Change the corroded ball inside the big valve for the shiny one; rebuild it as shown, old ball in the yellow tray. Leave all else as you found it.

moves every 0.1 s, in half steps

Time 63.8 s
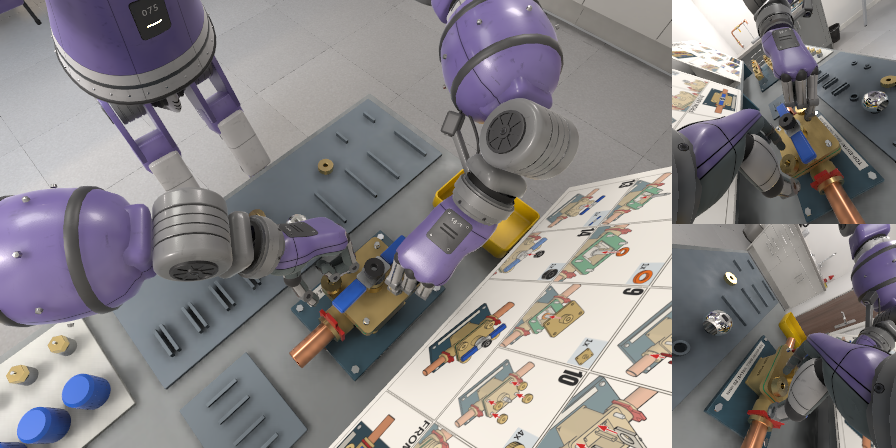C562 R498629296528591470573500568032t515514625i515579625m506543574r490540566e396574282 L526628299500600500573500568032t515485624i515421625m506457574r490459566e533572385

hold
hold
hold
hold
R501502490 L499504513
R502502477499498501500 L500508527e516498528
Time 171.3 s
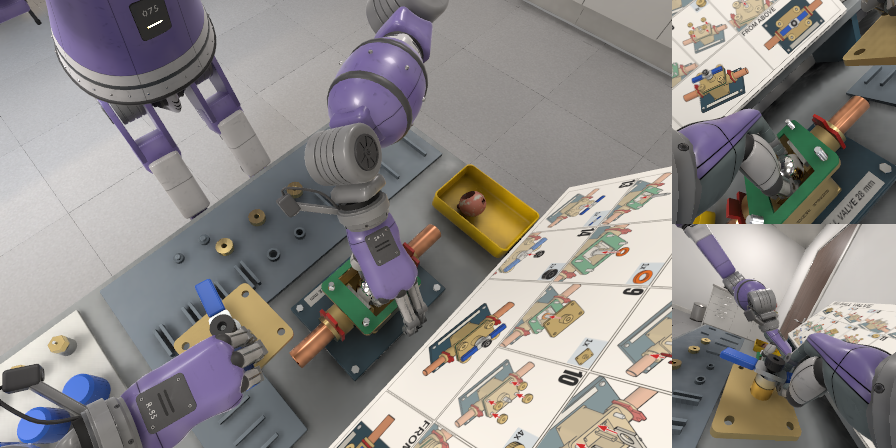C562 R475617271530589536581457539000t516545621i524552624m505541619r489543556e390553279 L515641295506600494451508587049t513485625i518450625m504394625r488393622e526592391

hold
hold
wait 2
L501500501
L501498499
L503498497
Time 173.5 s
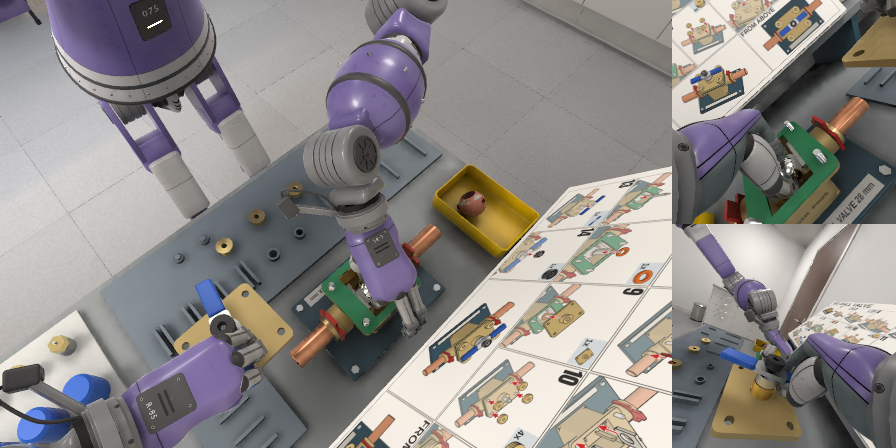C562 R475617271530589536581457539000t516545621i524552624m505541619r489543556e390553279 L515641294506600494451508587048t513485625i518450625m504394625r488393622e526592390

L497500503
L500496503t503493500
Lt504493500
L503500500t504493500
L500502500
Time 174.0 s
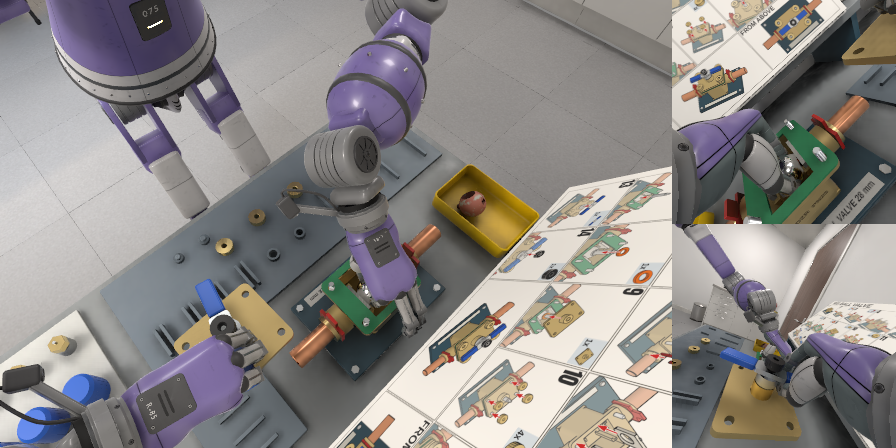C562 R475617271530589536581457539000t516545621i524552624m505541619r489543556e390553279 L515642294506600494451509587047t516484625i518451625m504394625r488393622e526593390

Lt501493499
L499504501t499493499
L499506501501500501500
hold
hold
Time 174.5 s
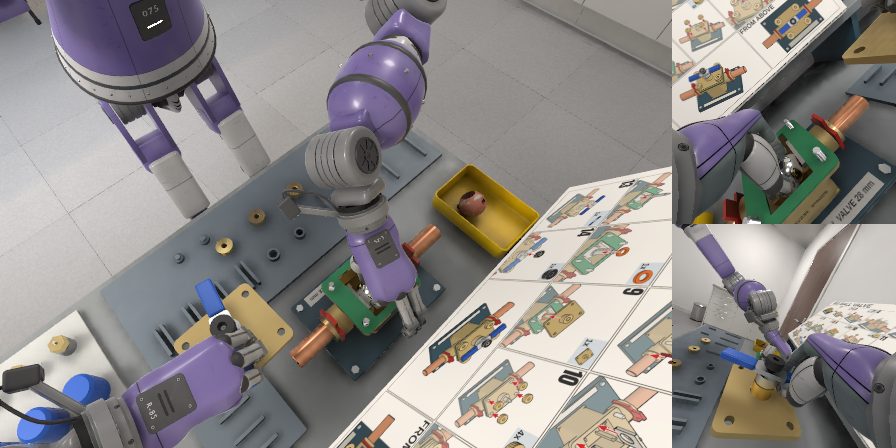C562 R475617271530589536581457539000t516545621i524552624m505541619r489543556e390553279 L515642294505600494451508587046t514483625i518451625m504394625r488393622e526593390

L500504500501500501500
hold
L499502501502500504500
hold
Rm499492494 L501502501500500503500
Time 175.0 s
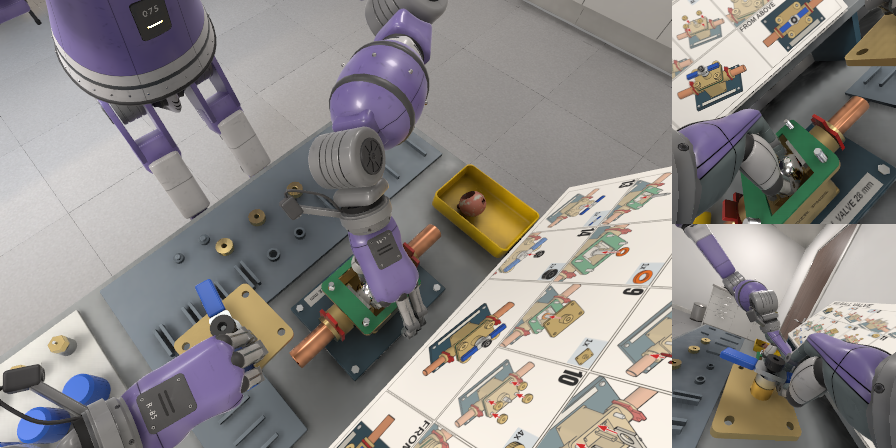C562 R475617271530589536581457539000t516545621i524552624m505541619r489543556e390553279 L515642294503600495451506587046t514483625i518451625m504394625r488393622e526593390

L500500500
L499498501
hold
L500496503
L501496501
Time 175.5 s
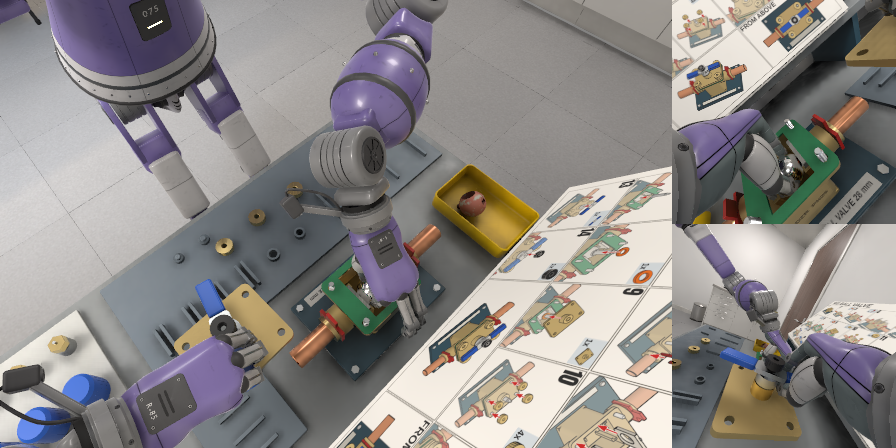C562 R475617271530589536581457539000t516545621i524552624m505541619r489543556e390553279 L515642294502600495451506587046t514483625i518451625m504394625r488393622e526593391

L503498500
L503500500
L500502500
hold
L499504501
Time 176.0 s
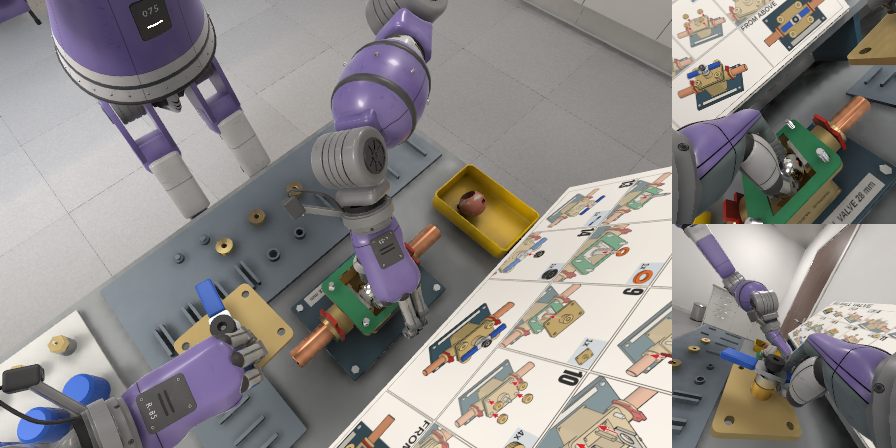C562 R475617271530589536581457539000t516545621i524552624m505541619r489543556e390552279 L515642294502600495451506587046t514483625i518451625m504394625r488393622e526593391

L497504503
L497500500
L499500499
L500500497
L500496497
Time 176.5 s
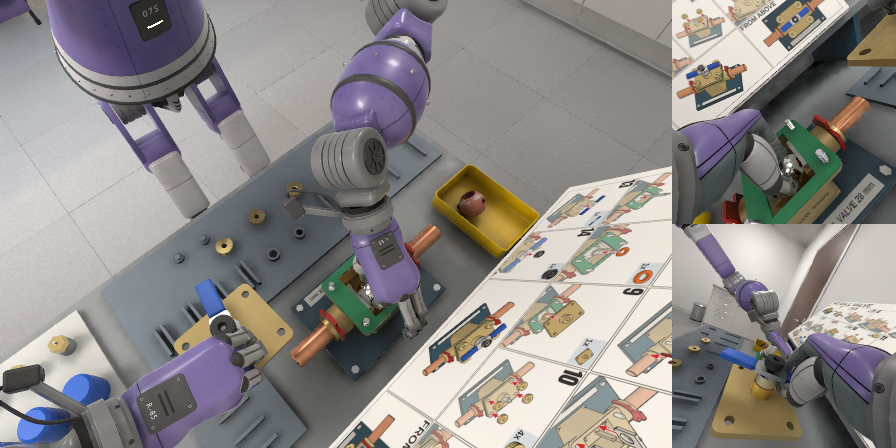C562 R475617271530589536581457539000t516545621i524552624m505541619r489543556e390553279 L515642294502600495451506587046t514483625i518451625m504394625r488393622e526593390

L497496497
hold
L497494503
hold
L500500503
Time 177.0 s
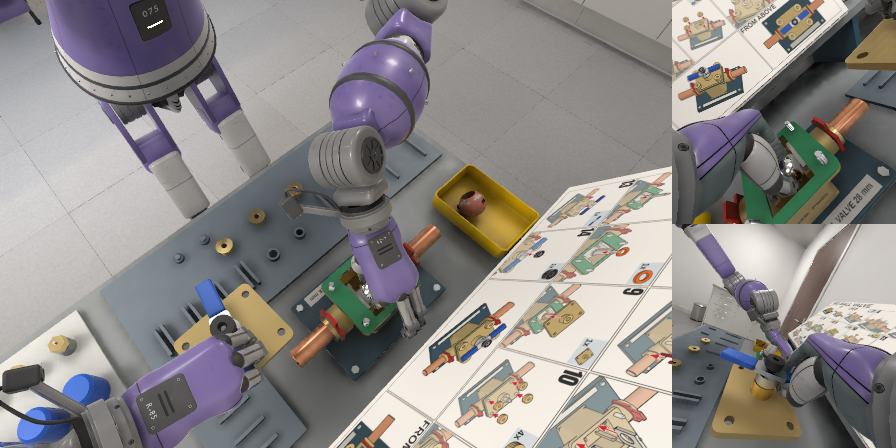C562 R475617271530589536581457539000t516545621i524552624m505541619r489543556e390553279 L515641294502600495451506587046t514483625i518451625m504394625r488393622e526593390

hold
L499504501
hold
L499504501
hold
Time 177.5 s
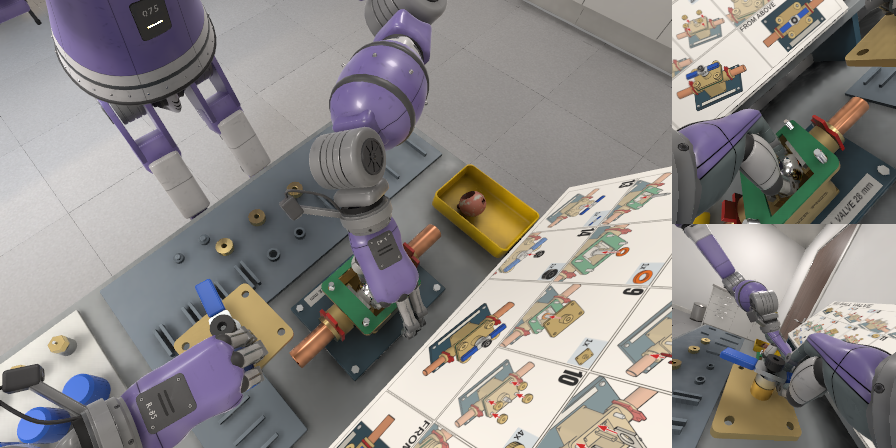C562 R475617271530589536581457539000t516545621i524552624m505541619r489543556e390553279 L515642294502600494451506587046t514483625i518451625m504394625r488393622e526593390

L497502500
L496500502
L496500504
L499498504
L503496503
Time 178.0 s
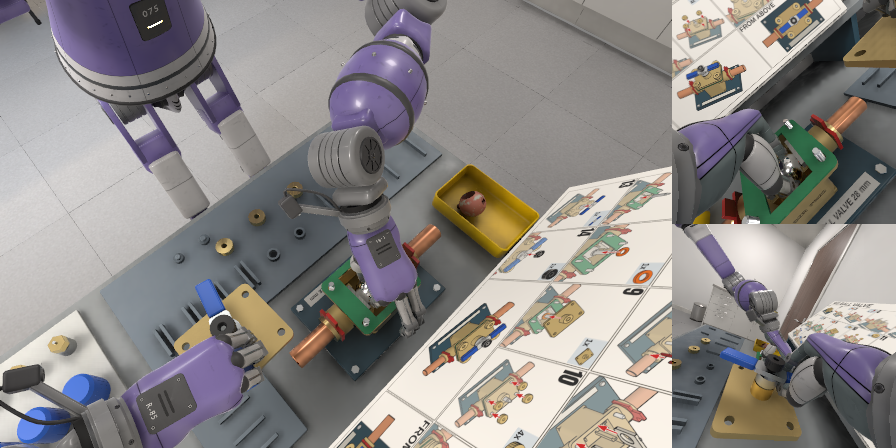C562 R475617271530589536581457539000t516545621i524552624m505541619r489543556e390553279 L514642294502600495451506587046t514483625i518451625m504394625r488393622e526593391

L503498503
L504496501
L504494501
L504496501
L501500501
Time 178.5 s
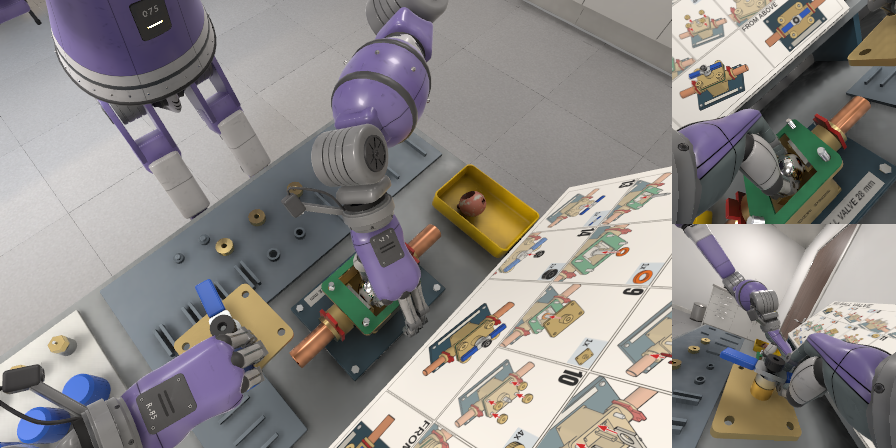C562 R475617271530589536581457539000t516545621i524552624m505541619r489543556e390553279 L515642295502600495451506587046t514483625i518451625m504394625r488393622e526593391

L499504501
L499504501
L499504501
L497504500
hold
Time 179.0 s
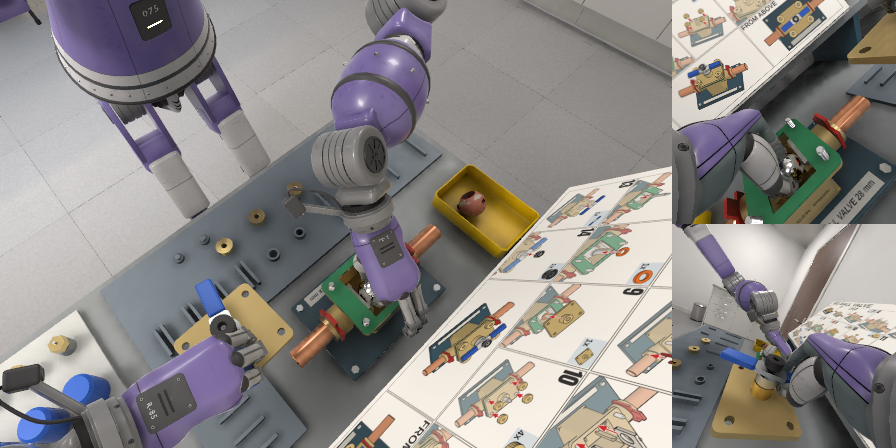C562 R475617271530589536581457539000t516545621i524552624m505541619r489543556e390553279 L515642295502600494451506587046t514483625i518451625m504394625r488393622e526593391

L499500501
L500500500
L500498500
L500496497
L501498496
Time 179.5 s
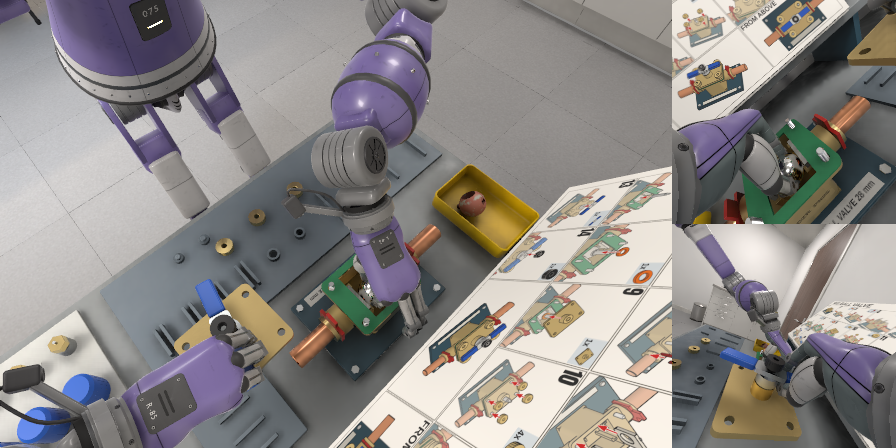C562 R475617271530589536581457539000t516545621i524552624m505541619r489543556e390553279 L515642294502600495451506587046t514483625i518451625m504394625r488393622e526593391

L503496497
L501494499
L501496499
L499500499
L499502501
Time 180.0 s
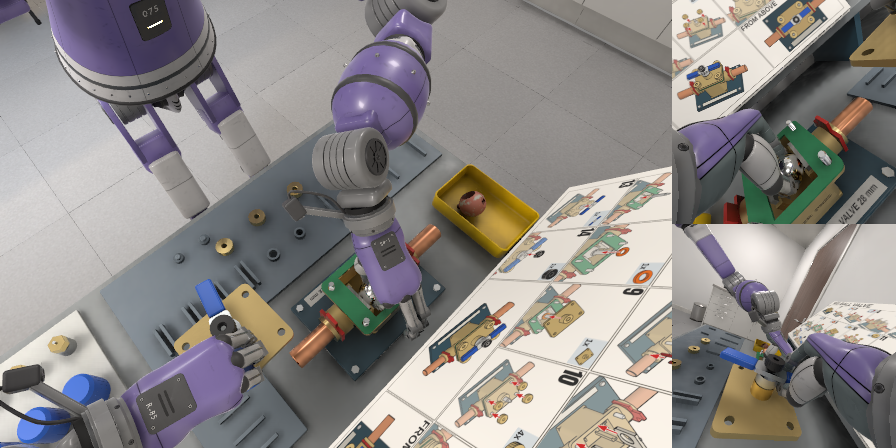C562 R475617271530589536581457539000t516545621i524552624m505541619r489543556e390553279 L515642294502600495451506587046t514483625i518451625m504394625r488393622e526593390

L499504501
L499504501
L499504501
hold
L496502502
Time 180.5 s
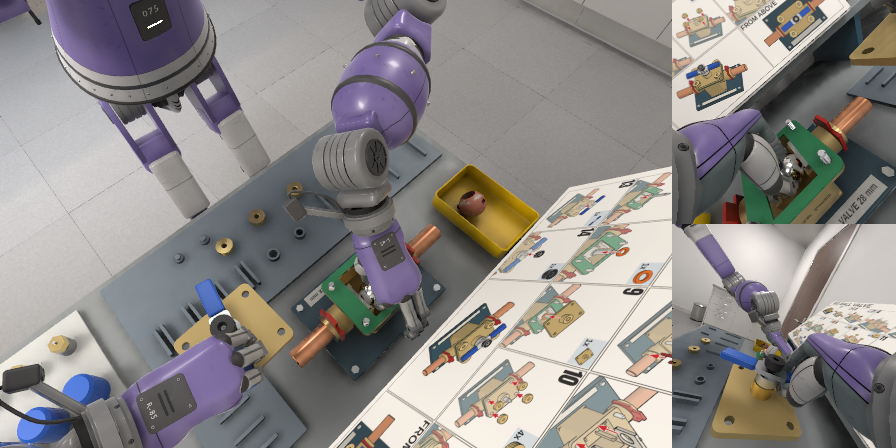C562 R475617271530589536581457539000t516545621i524552624m505541619r489543556e390553279 L516642294502600494451506587046t514483625i518451625m504394625r488393622e526593390

L494500500
hold
L496496499
hold
hold
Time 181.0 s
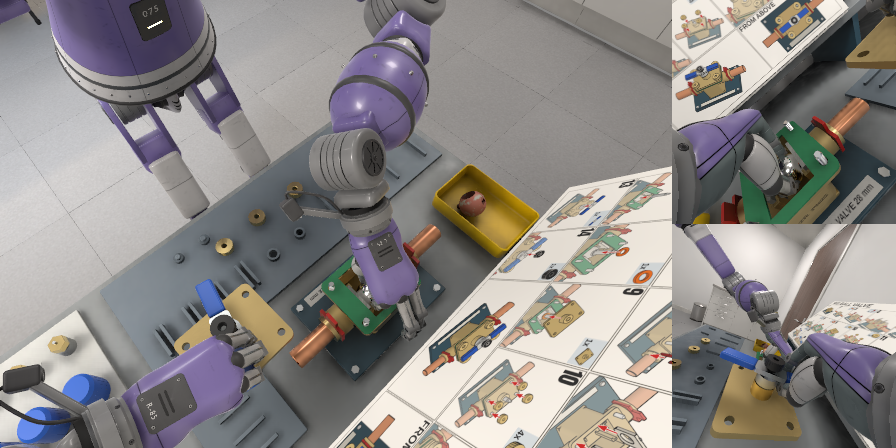C562 R475617271530589536581457539000t516545621i524552624m505541619r489543556e390553279 L515642294502600495451506587046t514483625i518451625m504394625r488393622e525593390

L499494501
hold
L500498500
L500502500
L499504501
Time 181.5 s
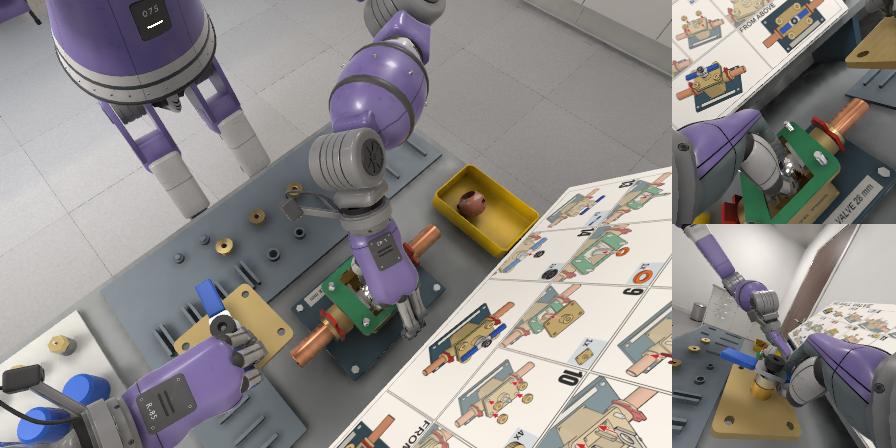C562 R475617271530589536581457539000t516545621i524552624m505541619r489543556e390553279 L515642294502600495451506587046t514483625i518451625m504394625r488393622e525593390

L499504501
L499504501
hold
hold
L496500502
L494500503
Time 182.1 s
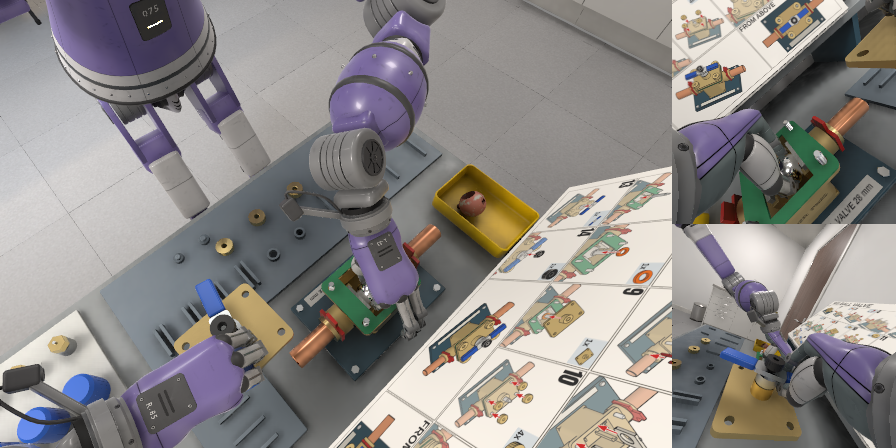C562 R475617271530589536581457539000t516545621i524552624m505541619r489543556e390553279 L515642294502600495451506587046t514483624i518451625m504394625r488393622e525593390

L496500504
L499496504
L500498503
L501496501
L503494503
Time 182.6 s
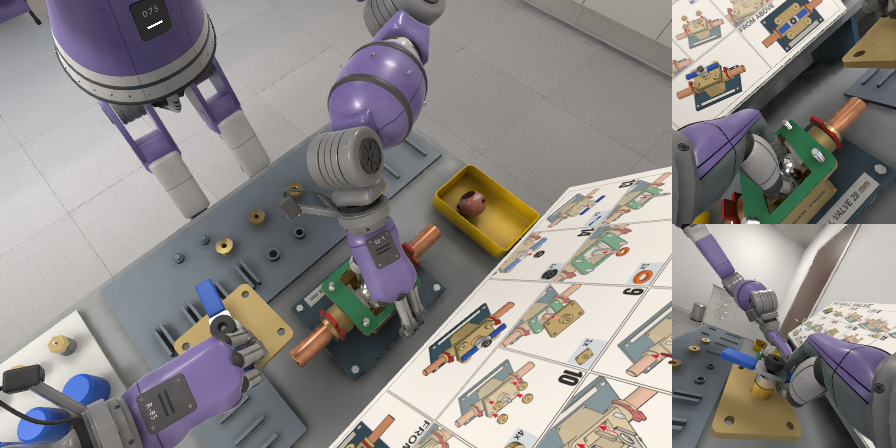C562 R475617271530589536581457539000t516545621i524552624m505541619r489543556e390553279 L514642294502600495451506587046t514483625i518451625m504394625r488393622e525593390

L503496503
L500500503
L499504501
L500504500
L500504500
